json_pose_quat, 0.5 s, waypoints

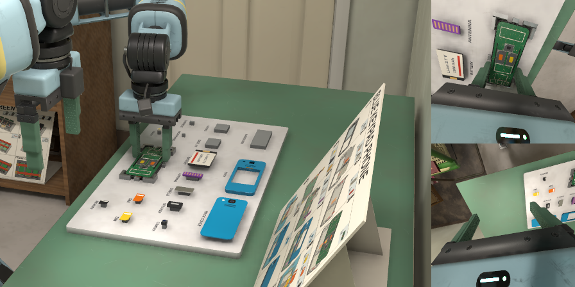R 387 -191 1019, 0 0 -100, 0 100 0, 110. L 402 170 830, 0 0 -100, -100 0 0, 51. Base. Camera 832 -1027 1468, -22 87 -44, 97 25 1
{"right": {"position": [0.387, -0.191, 1.019], "rotation": [0.000, 0.000, 1.000, 0.000], "gripper": 0.110}, "left": {"position": [0.402, 0.170, 0.830], "rotation": [0.003, 0.708, -0.707, -0.001], "gripper": 0.051}, "base": [0.000, 0.000, 0.000]}

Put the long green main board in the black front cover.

{"right": {"position": [0.387, -0.191, 1.018]}, "left": {"position": [0.402, 0.170, 0.831], "rotation": [0.003, 0.708, -0.706, -0.001], "gripper": 0.066}}
